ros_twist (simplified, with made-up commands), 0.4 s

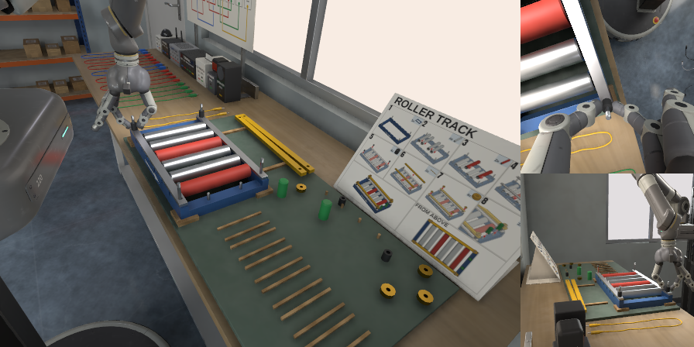R 204 526 910, -6 -1 -100, -100 2 6, 12, tips 0 -19 175, 30 101 175, 0 16 178, -30 100 174. Base. Camera 341 -391 1363, 24 78 -58, 97 -24 8

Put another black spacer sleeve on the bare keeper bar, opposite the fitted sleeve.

twist: {linear: {x: 0.000, y: 0.000, z: 0.000}, angular: {x: 0.00, y: 0.00, z: 0.00}}
gripper: {position: 0.022}
thumb: {thumb_x: 0.000, thumb_y: -0.022, thumb_z: 0.003}
index: {index_x: 0.000, index_y: 0.000, index_z: 0.000}
middle: {middle_x: 0.000, middle_y: 0.025, middle_z: 0.003}
ring: {ring_x: 0.000, ring_y: 0.007, ring_z: -0.003}
cmd_vel: {linear: {x: 0.000, y: 0.000}, angular: {z: 0.000}}
